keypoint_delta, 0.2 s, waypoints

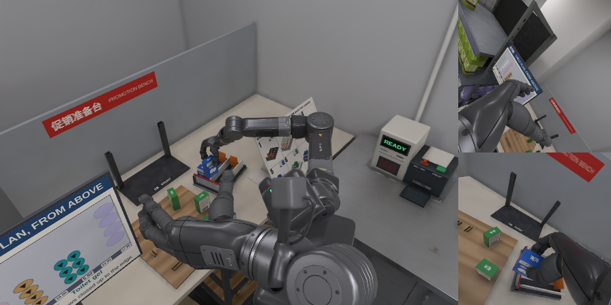R -134 912 1018, -12 98 -13, -73 0 68, 26, tips 15 27 124, 24 67 125, 6 68 125, -10 42 56, -22 42 51. L -76 331 311, -27 18 94, 95 -10 29, 96, tips 15 12 123, 21 -106 124, 4 -106 125, -13 -107 122, -28 -104 102. Base. Camera 1999, -4 65 76, 100 6 0

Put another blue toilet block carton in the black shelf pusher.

R505501525475500513511501505t501511497i499494499m500494498r500499501l500500500 L500500499500500501500500501t500500500m500500500 B500499500
